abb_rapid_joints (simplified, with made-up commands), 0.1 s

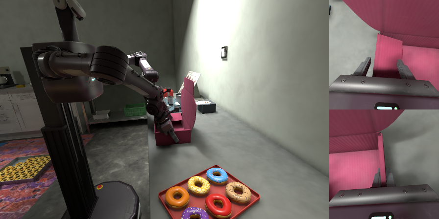R joints 89 34 -118 102 -49 -32 -30, 536 -130 28, 47 0 -88, 3 -100 1, 9. L joints 92 31 -112 107 -63 -35 -14, 522 110 74, 50 5 -86, 6 -100 -3, 70. Torso joints 733. Base. Camera 470 -850 431, 2 95 -31, 100 -4 -6
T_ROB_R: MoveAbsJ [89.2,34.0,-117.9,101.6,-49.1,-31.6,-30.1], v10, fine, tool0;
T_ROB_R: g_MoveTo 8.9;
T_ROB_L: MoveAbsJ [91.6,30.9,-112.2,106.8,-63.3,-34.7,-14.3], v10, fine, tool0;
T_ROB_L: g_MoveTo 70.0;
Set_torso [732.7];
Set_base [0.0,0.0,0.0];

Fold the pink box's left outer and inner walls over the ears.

T_ROB_R: MoveAbsJ [88.7,33.5,-118.8,102.0,-48.1,-34.6,-30.2], v40, fine, tool0;
T_ROB_R: g_MoveTo 0.0;
T_ROB_L: MoveAbsJ [89.5,27.4,-113.6,103.2,-64.2,-36.2,-14.2], v150, fine, tool0;
T_ROB_L: g_MoveTo 45.0;
Set_base [-0.1,0.0,0.0];
